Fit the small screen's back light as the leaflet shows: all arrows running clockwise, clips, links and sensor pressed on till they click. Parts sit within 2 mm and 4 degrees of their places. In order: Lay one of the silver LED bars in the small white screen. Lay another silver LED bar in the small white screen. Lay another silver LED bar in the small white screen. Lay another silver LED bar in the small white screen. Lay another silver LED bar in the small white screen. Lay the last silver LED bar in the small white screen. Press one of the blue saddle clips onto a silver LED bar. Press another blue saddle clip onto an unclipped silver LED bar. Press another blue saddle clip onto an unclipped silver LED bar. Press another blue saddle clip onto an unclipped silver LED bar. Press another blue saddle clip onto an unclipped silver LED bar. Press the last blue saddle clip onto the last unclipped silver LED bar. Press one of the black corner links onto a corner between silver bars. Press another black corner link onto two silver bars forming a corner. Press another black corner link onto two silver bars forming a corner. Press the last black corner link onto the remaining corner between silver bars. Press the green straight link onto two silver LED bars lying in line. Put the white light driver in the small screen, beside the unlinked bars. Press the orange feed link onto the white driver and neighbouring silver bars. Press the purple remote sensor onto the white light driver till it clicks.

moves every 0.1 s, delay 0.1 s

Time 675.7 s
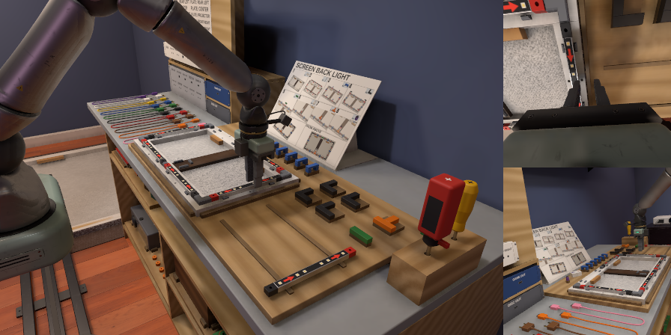C527 R502612448501600500553500415026e430501427

R524495443
R525497442
R525499442
R525502442
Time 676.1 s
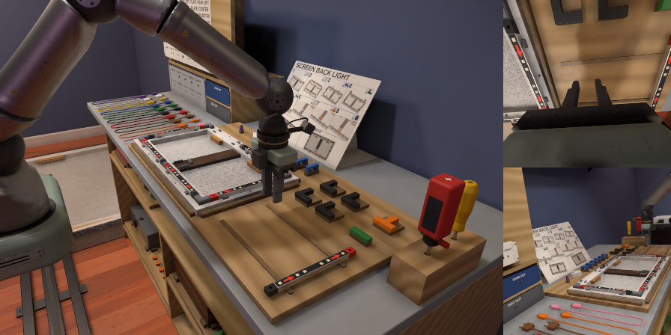C527 R512609423501600500553500415030e435504417

R525503442
R524505445
R522507449
R519508457
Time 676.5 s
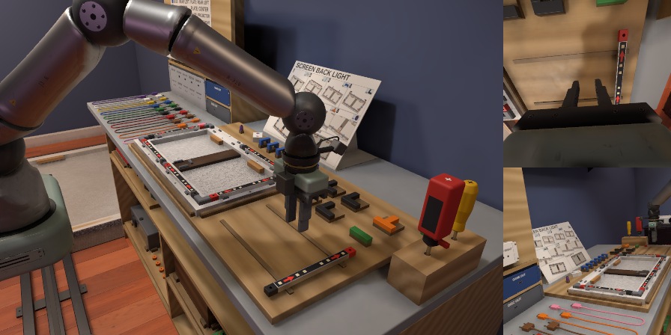C527 R523610398500600500553500415030e442513405

R514509468
R509510481
R504510491
R501507497
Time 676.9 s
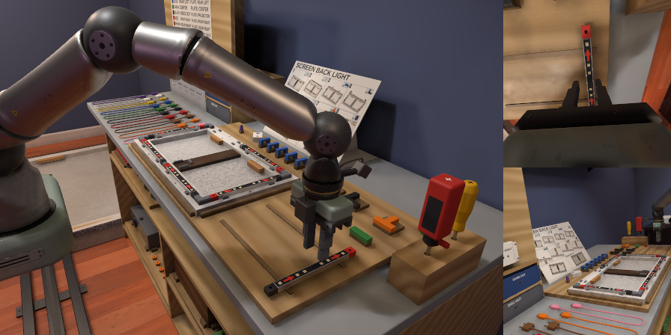C527 R530614384500600500553500415030e447521398

R500504499
R500502500
R500501500500500501500
hold
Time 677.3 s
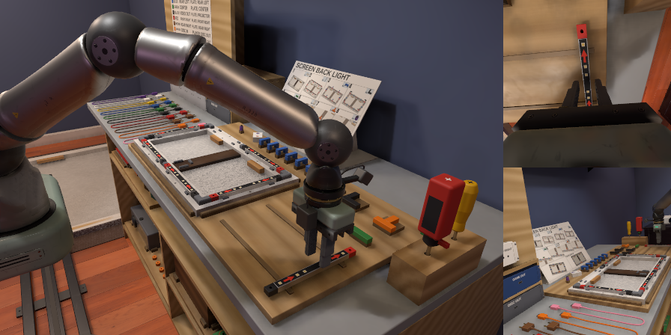C527 R530617383501600500553500415030e448523398

hold
hold
hold
R500503500
R500506500
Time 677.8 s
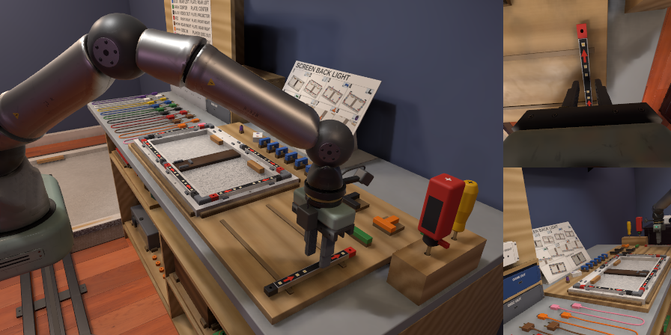C527 R530617383500600500553500415030e448523398

R500510500
R500511501
R500510501
R500508500
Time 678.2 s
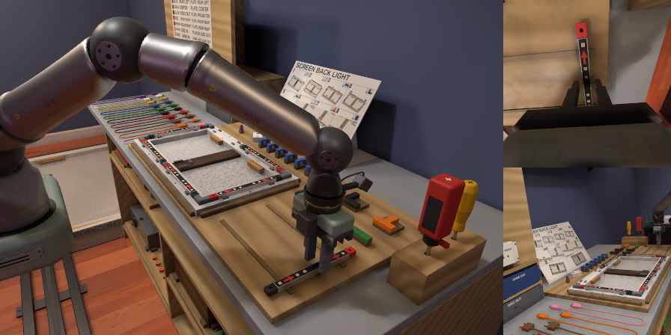C527 R530620383500600500553500415030e449525398

R500505500
R500503500
hold
hold
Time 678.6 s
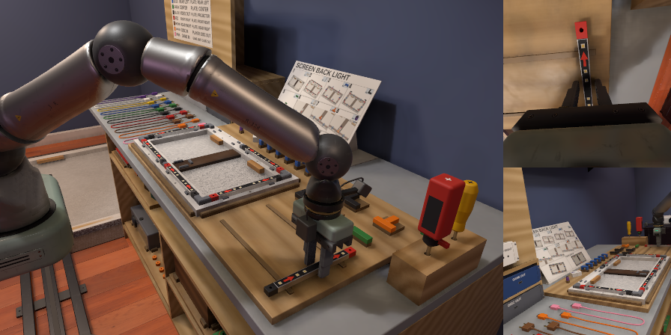C527 R530623383500600500553500415030e450526398

R500500500500500499470
hold
hold
hold
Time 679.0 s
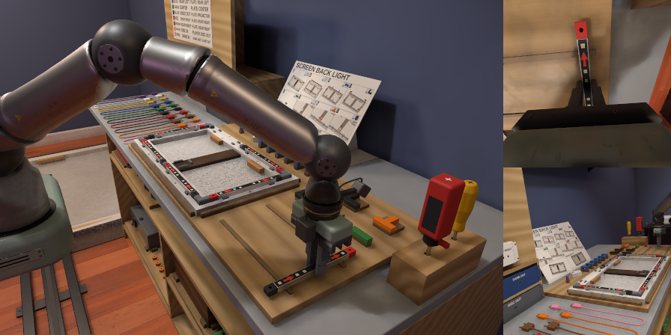C527 R530623383501600500553500415015e450525398

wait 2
R500493500
R500485502
R497475510500503500500
R493470520500506501500
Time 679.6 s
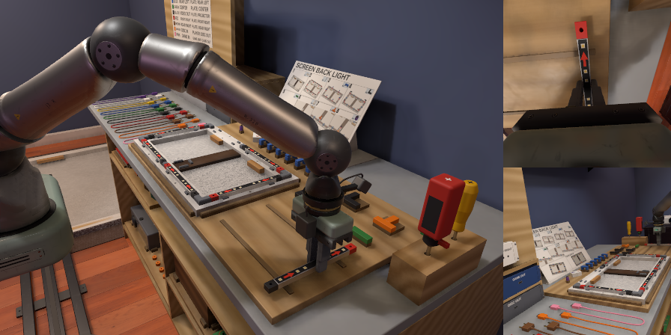C527 R530620383501600500553500415015e449524398

R489474535500509500500
R485484548500512500500
R482491556500515501500
R481494560500517501500
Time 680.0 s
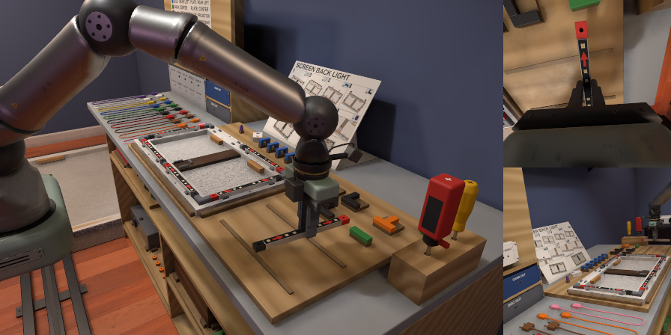C527 R526609398501600500541500409015e443514406

R481495562500517500500
R481495562500516500500
R480496562500517500500
R480497561500517501500
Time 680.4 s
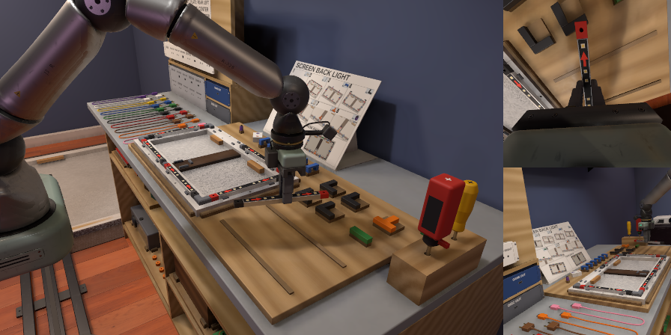C527 R517607425501600500517500401015e437506421

R480498562500516501500
R481499562500517500500
R481498562501517500500
R481499561501517500500
